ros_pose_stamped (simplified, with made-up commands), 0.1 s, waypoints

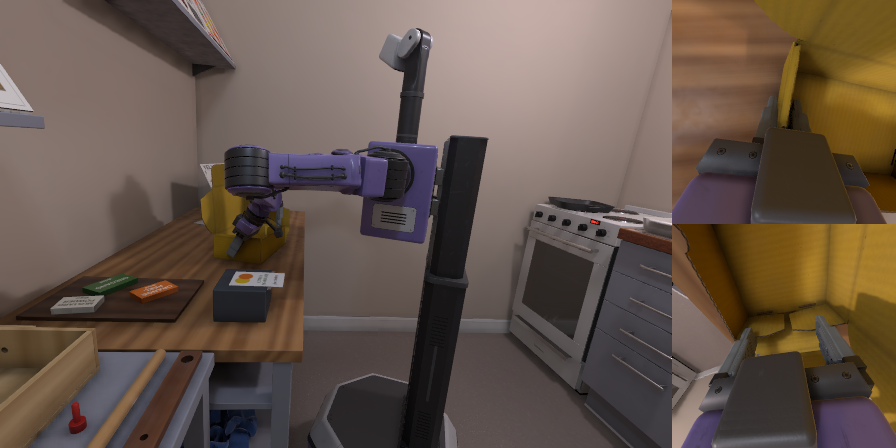R 538 -99 85, 1 0 -100, 99 13 1, 86. L 530 126 35, 50 6 -87, 13 -99 1, 20. Base. Camera -33 971 377, 26 -94 -23, -96 -28 7
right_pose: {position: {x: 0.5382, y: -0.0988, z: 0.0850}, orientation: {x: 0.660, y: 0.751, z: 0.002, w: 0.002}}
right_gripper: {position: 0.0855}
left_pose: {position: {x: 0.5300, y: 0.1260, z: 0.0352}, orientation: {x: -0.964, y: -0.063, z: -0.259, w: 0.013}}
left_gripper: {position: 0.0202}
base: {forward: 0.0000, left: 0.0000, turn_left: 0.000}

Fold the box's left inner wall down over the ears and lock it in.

right_pose: {position: {x: 0.5402, y: -0.1001, z: 0.0689}, orientation: {x: 0.660, y: 0.752, z: -0.005, w: -0.003}}
right_gripper: {position: 0.0864}
left_pose: {position: {x: 0.5336, y: 0.1324, z: 0.0177}, orientation: {x: -0.960, y: -0.062, z: -0.272, w: 0.018}}
left_gripper: {position: 0.0112}
